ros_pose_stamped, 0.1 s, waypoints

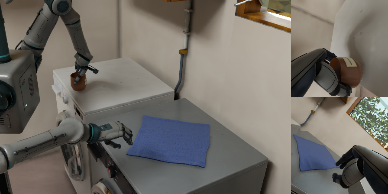R 498 -160 996, 42 25 -87, 76 42 49, 21, tips 15 29 122, 21 65 123, 4 65 123, -12 65 120, -28 67 108. L 222 500 936, -46 7 -88, -15 -99 0, 78, tips 16 -4 123, 22 -99 120, 4 -94 123, -13 -93 120, -28 -102 98. Camera 553 -1116 1693, 2 88 -47, 100 -1 3
right_pose: {position: {x: 0.4985, y: -0.1598, z: 0.9961}, orientation: {x: 0.488, y: 0.835, z: 0.223, w: 0.123}}
right_gripper: {position: 0.0206}
right_thumb: {thumb_x: 0.0151, thumb_y: 0.0295, thumb_z: 0.1221}
right_index: {index_x: 0.0212, index_y: 0.0650, index_z: 0.1231}
right_middle: {middle_x: 0.0040, middle_y: 0.0651, middle_z: 0.1227}
right_ring: {ring_x: -0.0124, ring_y: 0.0654, ring_z: 0.1197}
right_little: {little_x: -0.0279, little_y: 0.0672, little_z: 0.1077}
left_pose: {position: {x: 0.2224, y: 0.4999, z: 0.9361}, orientation: {x: -0.968, y: 0.073, z: 0.241, w: 0.020}}
left_gripper: {position: 0.0776}
left_thumb: {thumb_x: 0.0159, thumb_y: -0.0038, thumb_z: 0.1231}
left_index: {index_x: 0.0217, index_y: -0.0991, index_z: 0.1205}
left_middle: {middle_x: 0.0038, middle_y: -0.0937, middle_z: 0.1229}
left_ring: {ring_x: -0.0128, ring_y: -0.0929, ring_z: 0.1196}
left_little: {little_x: -0.0281, little_y: -0.1025, little_z: 0.0978}

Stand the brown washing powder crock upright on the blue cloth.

right_pose: {position: {x: 0.4990, y: -0.1602, z: 0.9960}, orientation: {x: 0.489, y: 0.835, z: 0.222, w: 0.124}}
right_gripper: {position: 0.0204}
right_thumb: {thumb_x: 0.0151, thumb_y: 0.0293, thumb_z: 0.1220}
right_index: {index_x: 0.0212, index_y: 0.0650, index_z: 0.1233}
right_middle: {middle_x: 0.0041, middle_y: 0.0645, middle_z: 0.1231}
right_ring: {ring_x: -0.0125, ring_y: 0.0660, ring_z: 0.1189}
right_little: {little_x: -0.0277, little_y: 0.0670, little_z: 0.1078}
left_pose: {position: {x: 0.2722, y: 0.4892, z: 0.9561}, orientation: {x: -0.961, y: 0.125, z: 0.243, w: 0.034}}
left_gripper: {position: 0.0633}
left_thumb: {thumb_x: 0.0191, thumb_y: -0.0549, thumb_z: 0.1085}
left_index: {index_x: 0.0204, index_y: -0.0739, index_z: 0.1235}
left_middle: {middle_x: 0.0047, middle_y: -0.0746, middle_z: 0.1208}
left_ring: {ring_x: -0.0118, ring_y: -0.0859, ring_z: 0.1196}
left_little: {little_x: -0.0281, little_y: -0.1004, little_z: 0.0988}
